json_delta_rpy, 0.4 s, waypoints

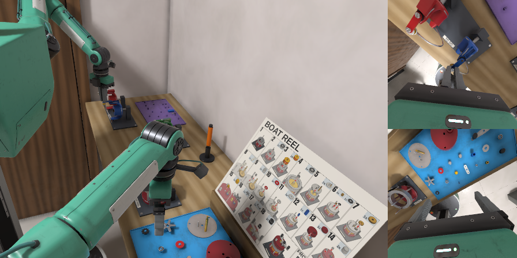R 517 -256 998, 0 0 -100, 0 -100 0, 110. L 214 514 936, 0 0 -100, 83 -55 0, 8. Base. Camera 530 -764 1536, 9 86 -50, 100 -6 8

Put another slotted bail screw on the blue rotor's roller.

{"right": {"position": {"x": 0.2, "y": 0.2, "z": -0.1}}, "left": {"position": {"x": -0.4, "y": 0.1, "z": -0.7}, "rotation": {"roll": -0.1, "pitch": -0.1, "yaw": -48.0}, "grip": 0.00}}
